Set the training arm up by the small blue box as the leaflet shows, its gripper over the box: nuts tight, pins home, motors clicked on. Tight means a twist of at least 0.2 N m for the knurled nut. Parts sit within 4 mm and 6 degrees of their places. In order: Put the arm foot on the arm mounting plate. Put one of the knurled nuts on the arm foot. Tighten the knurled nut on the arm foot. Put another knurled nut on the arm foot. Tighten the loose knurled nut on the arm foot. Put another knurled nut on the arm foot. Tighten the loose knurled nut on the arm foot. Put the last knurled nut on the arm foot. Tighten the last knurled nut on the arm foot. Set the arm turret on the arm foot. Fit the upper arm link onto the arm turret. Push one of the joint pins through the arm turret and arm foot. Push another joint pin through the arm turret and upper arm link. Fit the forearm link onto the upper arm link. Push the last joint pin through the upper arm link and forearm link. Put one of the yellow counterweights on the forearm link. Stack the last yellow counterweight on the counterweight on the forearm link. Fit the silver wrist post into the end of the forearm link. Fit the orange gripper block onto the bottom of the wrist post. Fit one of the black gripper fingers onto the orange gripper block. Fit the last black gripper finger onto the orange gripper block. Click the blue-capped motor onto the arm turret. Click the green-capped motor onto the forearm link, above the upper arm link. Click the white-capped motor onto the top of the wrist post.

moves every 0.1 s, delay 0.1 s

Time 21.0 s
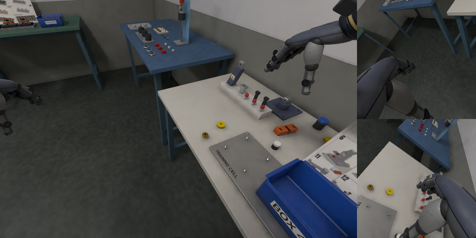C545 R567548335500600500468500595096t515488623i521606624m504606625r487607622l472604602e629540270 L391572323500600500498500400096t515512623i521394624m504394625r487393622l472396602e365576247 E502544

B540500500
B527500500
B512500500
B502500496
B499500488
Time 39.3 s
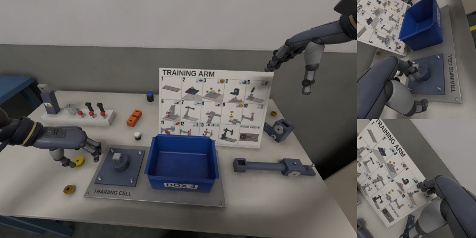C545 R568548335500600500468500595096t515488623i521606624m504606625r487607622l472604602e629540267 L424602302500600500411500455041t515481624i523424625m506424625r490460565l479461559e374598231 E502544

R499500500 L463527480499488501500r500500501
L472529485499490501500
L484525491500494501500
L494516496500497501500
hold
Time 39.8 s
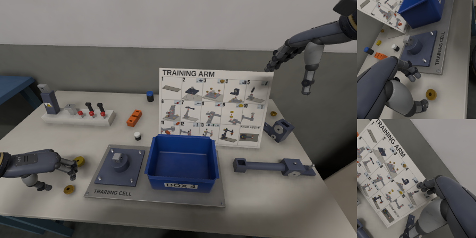C545 R567548335500600500468500595096t515488623i521606624m504606625r487607622l472604602e629540267 L409615293500600500420500440047t515484624i523423626m506422625r490460566l479461559e384608215 E502544

L500501500
hold
R501500499
L500506501
L500514501500500499500
L500519500
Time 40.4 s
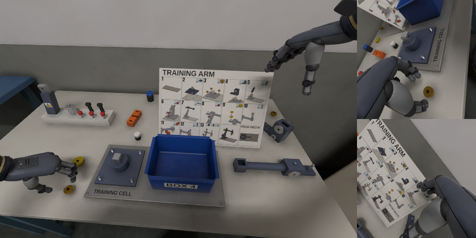C545 R568548335500600500468500595096t515488623i521606624m504606625r487607622l472604602e629540267 L409617294500600500420500440047t515484624i523423626m506422625r490460566l479461559e386609214 E502544

L499521500
R500499500 L500519500
L500514500
L500508500
hold
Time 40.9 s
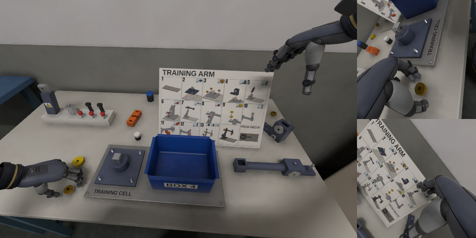C545 R568548335500600500468500595096t515488623i521606624m504606625r487607622l472604602e629540267 L409626294500600500420500440047t515484624i523423626m506422625r490460566l479461559e389612211 E502544

hold
Lt500498500i500502500m500502500
Lt500494500i500505500m500505500
Li500505500m500505500
Lt500495500i500506500m500505500
Lt500496500i500506500m500505500
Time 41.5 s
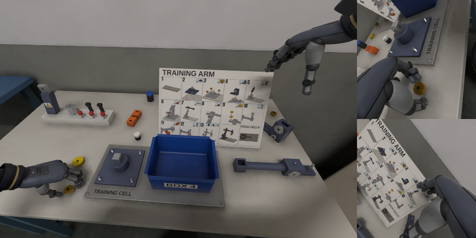C545 R568548335500600500468500595096t515488623i521606624m504606625r487607622l472604602e629540267 L409627294500600500420500440036t515479624i523428626m506427625r490460566l479461559e389612211 E502544

Lt500496500i500506500m500505500
R499500500 L500500499t500496500i500506500m500505500
Lt500496500i500506500m500505500
Lt500495500i500506500m500505500
R501500500 Lt500495500m500505500
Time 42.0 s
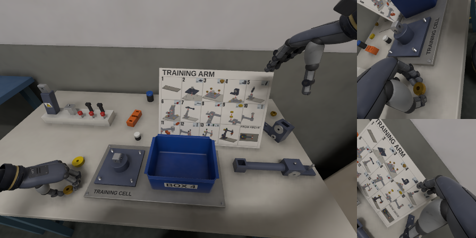C545 R567548335500600500468500595096t515488623i521606624m504606625r487607622l472604602e629540267 L409627293500600500420500440023t515474625i524436626m506436626r490460566l479461559e389612211 E502544

Lt500500499i500501500m500506500
R500500500 Lt500496499i500504499m500502499
Lt501489497i499507498m500503498r500499498l500500499
Lt501483496i499508497m500504497r500500497l500500497
Lt501485497
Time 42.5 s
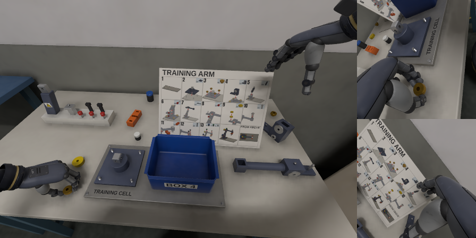C545 R568548335500600500468500595096t515488623i521606624m504606625r487607622l472604602e629540267 L409627293500600500420500440020t515473624i524438626m507437625r490460565l479461558e389612211 E502544

Lt502486497m499505498r500500497
Li498508498m499506498r500500497l501499498
Ll501499498
Lt503486496i498509498r500500497l501499498
L500499501t503485496i499509497l500500498
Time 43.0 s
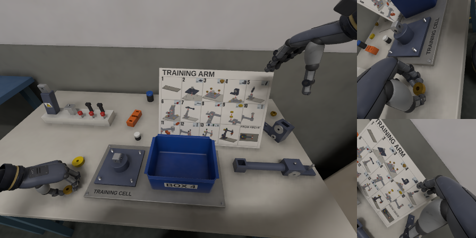C545 R568548335500600500468500595096t515488623i521606624m504606625r487607622l472604602e629540267 L409627293500600500420500440020t515472624i524438626m506437625r490460560l479460554e389612211 E502544

L500493502500499500500r500499497l500500498
L501484504500498500500t502485496i499510497l500500498
L503475511500493500500r500499498
L505470520500488500500t502484496i498510497m500506498l500499498
L508466529500481500500r499499498
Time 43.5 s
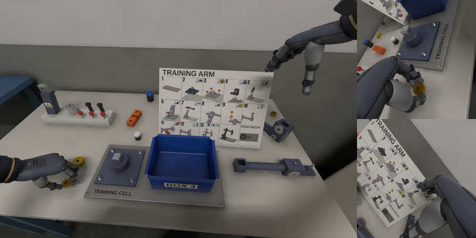C545 R568548335500600500468500595096t515488623i521606624m504606625r487607622l472604602e629540267 L410617299500600500427500432019t515472624i525438626m506438625r490459557l479459552e384609218 E502544

L511461536500475500500t502483495
L513462538500471500500t503483495i498511496m500507497r499499499e479477545
L514466537500468500500t503482495r500498499
L515473534501468499500
R500500500 L515479530501470499500e489469542
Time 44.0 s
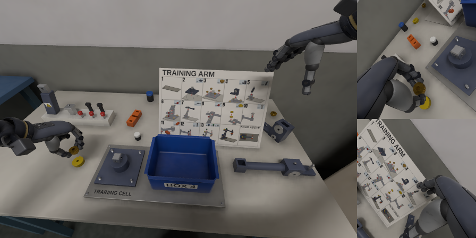C545 R568548335500600500468500595096t515488623i521606624m504606625r487607622l472604602e629540267 L416598318500600499473499404019t515472624i525438626m506438625r490457556l478459551e373595241 E502544

L515484527501470500500e498478546
L516488526500469500500e505483550
L517493523500468499500e510485549
L516498520501467500500e515487547
L515502515501470500500e516490540
